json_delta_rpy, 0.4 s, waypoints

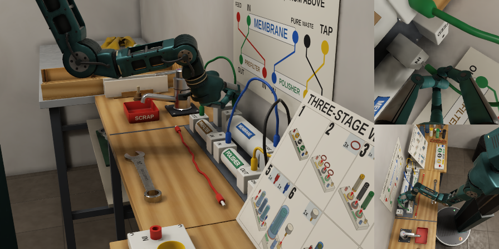R 573 -156 116, 88 19 -44, 43 9 90, 9, tips 0 18 129, 9 5 151, -9 5 150. Base. Camera -184 -1300 538, 44 83 -34, 88 -48 -3

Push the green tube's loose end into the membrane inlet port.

{"arm": {"position": {"x": -1.0, "y": 1.0, "z": -11.2}, "rotation": {"roll": -0.1, "pitch": 0.1, "yaw": 0.0}, "grip": 0.08, "thumb": {"thumb_x": 0.0, "thumb_y": -0.1, "thumb_z": -0.3}, "index": {"index_x": -20.2, "index_y": -11.5, "index_z": -14.1}, "middle": {"middle_x": 20.4, "middle_y": -11.6, "middle_z": -14.4}}}
